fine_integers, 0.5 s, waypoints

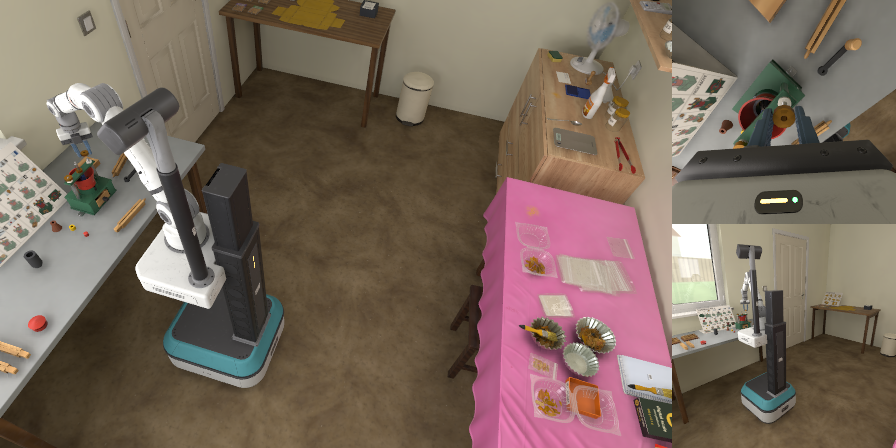R 608 -198 222, -1 0 -100, -68 -74 0, 29. Base. Camera -667 831 1441, 12 -63 -77, -96 -27 7
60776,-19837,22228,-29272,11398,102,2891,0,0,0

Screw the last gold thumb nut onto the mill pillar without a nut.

60761,-19850,19186,-29267,11413,78,23,10,0,0
